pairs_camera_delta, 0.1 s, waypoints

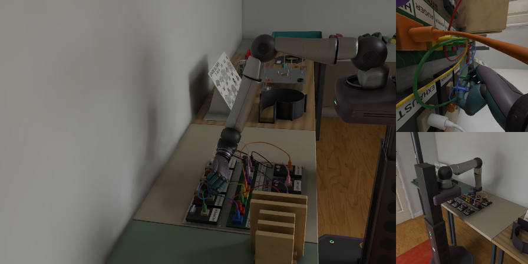R 38 220 1384, -63 77 10, 26 32 -91, 2, tips 17 33 107, 18 55 110, 6 45 63, -10 43 56, -22 42 51. Base. Camera 885, -6 -89 -46

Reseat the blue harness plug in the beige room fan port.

position x=-4 y=+1 z=+0 grip=-2 thumb thumb_x=+1 thumb_y=+13 thumb_z=-8 index index_x=+4 index_y=-17 index_z=-11 middle middle_x=+0 middle_y=+0 middle_z=+1 ring ring_x=+0 ring_y=+0 ring_z=+0 little little_x=+0 little_y=+0 little_z=+0 | base forward=+0 left=+0 turn_left=+0.0
